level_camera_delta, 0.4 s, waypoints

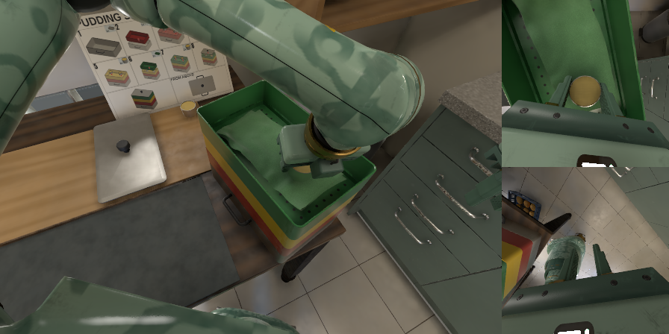R 378 324 163, 0 100 -1, 98 0 -22, 28. L 91 328 238, -6 94 34, 99 1 15, 50. Base. Head 12 55. Camera 1309, 0 82 57, 100 0 0

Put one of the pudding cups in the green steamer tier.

R500500500500499500500 L500503500500498500491 B500500500 E501500
